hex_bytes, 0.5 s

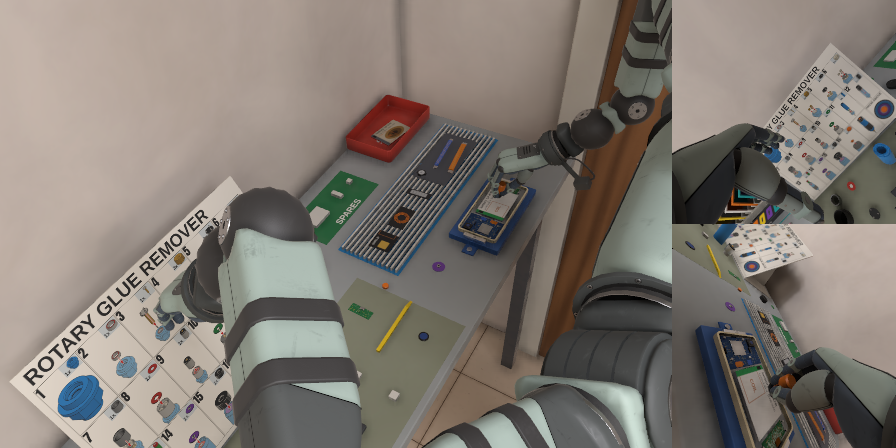R 233 826 865, -25 96 9, -96 -26 12, 0, tips 13 37 103, 20 49 106, 4 43 103, -8 36 47. L -197 549 391, 0 100 0, 84 0 -54, 81, tips 13 10 103, 18 -89 104, 3 -89 105, -11 -90 102. Base. Camera 879, -8 71 70, 99 11 0

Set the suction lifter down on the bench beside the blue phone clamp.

7FF83C7B0A178217E8FE88008008008008008008008008008008008007F6802802800800800000800800800800800800800800800800800800800800800
